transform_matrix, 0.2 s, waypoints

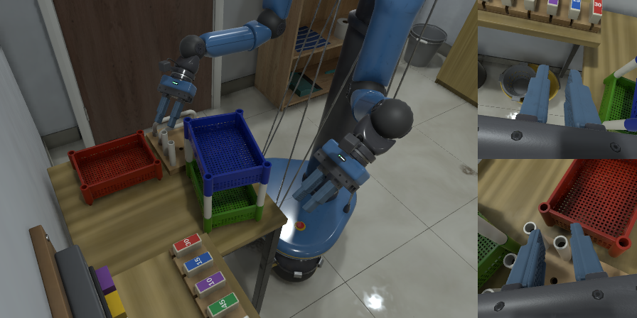R 575 -13 888, 59 50 -64, 64 -76 0, 31. L 442 461 1013, 76 6 -64, 8 -100 0, 21. Base. Camera 790 786 1582, -35 -60 -72, -89 45 6
right matrix: 0.491 0.644 0.587 0.575 0.411 -0.765 0.496 -0.013 0.768 -0.003 -0.640 0.888; gripper: 0.031
left matrix: 0.640 0.084 0.764 0.442 0.055 -0.996 0.063 0.461 0.767 0.002 -0.642 1.013; gripper: 0.021
base: 0.000 0.000 0.000

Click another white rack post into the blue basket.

right matrix: 0.496 0.638 0.589 0.583 0.414 -0.770 0.486 -0.007 0.763 0.002 -0.646 0.833
left matrix: 0.640 0.083 0.764 0.442 0.054 -0.997 0.063 0.461 0.767 0.001 -0.642 1.013
base: -0.001 0.000 0.000
